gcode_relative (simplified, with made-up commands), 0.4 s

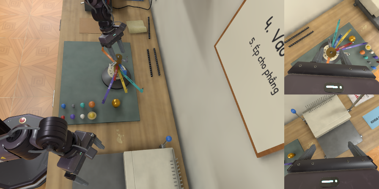R 597 -125 281, 47 -5 -88, -10 -99 1, 110. L 535 406 208, 46 -18 -87, -37 -93 0, 52. Base. Camera 672 -252 984, 3 52 -85, 96 22 16

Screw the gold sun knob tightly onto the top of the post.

T1 G91 G1 X-0.2 Y-0.3 Z0.1
T2 G91 G1 X9.5 Y-36.4 Z18.3 A2.3 B5.7 C11.0 S52.2
